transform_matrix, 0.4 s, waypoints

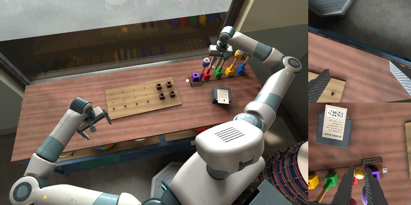R 475 -580 254, 0 1 -100, 69 72 0, 22. L 570 234 253, 0 0 -100, 0 100 0, 128. Base. Camera 99 210 1176, 39 -30 -87, -62 -78 -1
right matrix: -0.723 0.691 -0.001 0.475 0.691 0.723 0.008 -0.580 0.007 0.005 -1.000 0.254; gripper: 0.022
left matrix: -1.000 0.000 -0.002 0.570 0.000 1.000 0.001 0.234 0.002 0.001 -1.000 0.253; gripper: 0.128
base: 0.000 0.000 0.000

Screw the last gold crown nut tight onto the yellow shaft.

right matrix: -0.722 0.692 -0.003 0.450 0.692 0.722 0.001 -0.746 0.002 -0.001 -1.000 0.284; gripper: 0.000
left matrix: -1.000 0.000 -0.002 0.570 0.000 1.000 0.002 0.234 0.002 0.002 -1.000 0.253
